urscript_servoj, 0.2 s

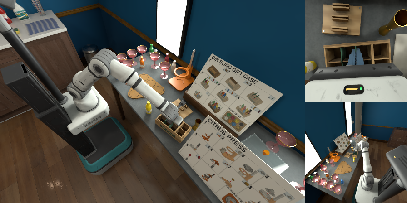R joints 63 40 87 31 49 -89, 423 -529 62, 41 5 -91, 12 -99 0, 2. Torso joints 400. Base. Camera 9 -796 857, 40 47 -79, 77 -64 0
servoj([1.1045, 0.6919, 1.5142, 0.5341, 0.8596, -1.5588])
rq_move(250)
set_torso([0.400])
set_base([0.000, 0.000, 0.0000])

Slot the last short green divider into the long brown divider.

servoj([1.1043, 0.6983, 1.5181, 0.5388, 0.8497, -1.5659])
rq_move(255)
set_base([0.000, 0.000, 0.0006])
